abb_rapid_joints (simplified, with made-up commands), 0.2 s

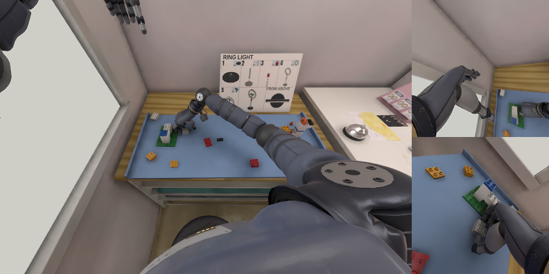R joints 47 27 -44 76 75 -73 -50, 581 -113 867, 0 0 -100, 21 98 0, 24, tips 16 20 107, 17 74 108, 6 43 74, -10 41 66, -21 39 60. L joints 115 -7 -76 41 67 -96 55, 649 -45 1311, 0 0 -100, -98 -18 0, 96, tips 15 12 123, 21 -106 124, 4 -106 125, -13 -107 122, -28 -104 102. Torso joints 726. Head -24 53. Camera 118 -30 1429, 55 -24 -80, -40 -92 0
T_ROB_R: MoveAbsJ [46.7,26.7,-44.5,76.0,75.1,-73.4,-49.7], v10, fine, tool0;
T_ROB_R: g_MoveTo 24.1;
T_ROB_R: Set_thumb [16.3,19.5,106.5];
T_ROB_R: Set_index [16.8,73.7,107.7];
T_ROB_R: Set_middle [6.1,43.5,73.8];
T_ROB_R: Set_ring [-9.7,40.6,65.6];
T_ROB_R: Set_little [-21.1,38.9,59.6];
T_ROB_L: MoveAbsJ [115.4,-7.4,-76.1,40.8,66.8,-95.7,54.5], v10, fine, tool0;
T_ROB_L: g_MoveTo 96.0;
T_ROB_L: Set_thumb [15.0,12.0,123.1];
T_ROB_L: Set_index [21.1,-105.7,124.2];
T_ROB_L: Set_middle [4.0,-106.2,125.3];
T_ROB_L: Set_ring [-12.6,-106.9,121.5];
T_ROB_L: Set_little [-28.2,-104.4,102.2];
Set_torso [726.4];
Set_head [-23.6,53.2];

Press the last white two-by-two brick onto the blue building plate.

T_ROB_R: MoveAbsJ [46.8,26.8,-44.5,76.1,75.2,-73.5,-49.6], v10, fine, tool0;
T_ROB_R: g_MoveTo 19.2;
T_ROB_R: Set_thumb [16.9,22.4,106.5];
T_ROB_R: Set_index [17.3,68.9,107.7];
T_ROB_R: Set_middle [6.1,43.5,73.3];
T_ROB_R: Set_ring [-9.7,40.8,65.2];
T_ROB_R: Set_little [-20.8,38.8,59.7];
